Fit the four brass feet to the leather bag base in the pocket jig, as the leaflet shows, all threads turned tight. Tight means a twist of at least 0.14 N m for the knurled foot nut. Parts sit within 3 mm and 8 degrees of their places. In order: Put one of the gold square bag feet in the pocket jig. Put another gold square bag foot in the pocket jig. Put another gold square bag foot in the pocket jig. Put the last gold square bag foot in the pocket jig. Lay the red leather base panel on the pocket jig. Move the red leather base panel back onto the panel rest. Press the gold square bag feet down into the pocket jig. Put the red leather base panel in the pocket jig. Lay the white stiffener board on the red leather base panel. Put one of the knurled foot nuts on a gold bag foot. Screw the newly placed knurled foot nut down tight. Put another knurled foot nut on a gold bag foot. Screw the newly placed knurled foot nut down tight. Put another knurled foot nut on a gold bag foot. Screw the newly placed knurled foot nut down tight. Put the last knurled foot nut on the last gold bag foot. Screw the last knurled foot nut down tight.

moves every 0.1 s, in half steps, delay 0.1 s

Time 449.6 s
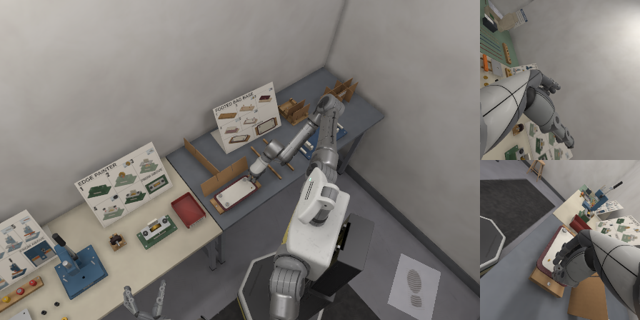C557 R539911488495600504425499434013t516535634i526563636m507566635r489547560e621803529 L433810321481483597598498519103t509510633i525388635m507387635r489387631e540856243

R487512470496484494500t499511497
R495512485499492497500t500512497m499495498
R499506496t499510497i499496499m499496498
Rt499508498i499497500
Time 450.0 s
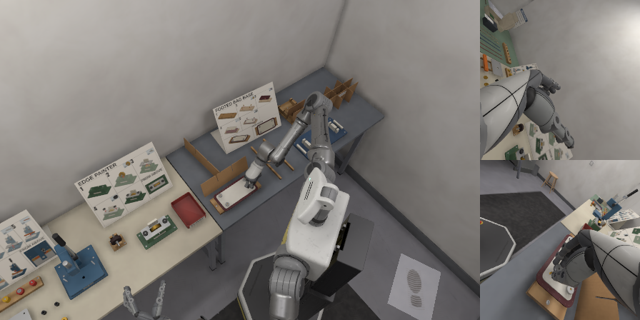C557 R536913481499600500434499425013t516535634i526562635m507566635r489547560e608803531 L432810321481482597598498519103t509510633i525388635m507387635r489387631e540856243

Rt499508498i499497499
Rt499507498
Rt499508498
Rt499508498
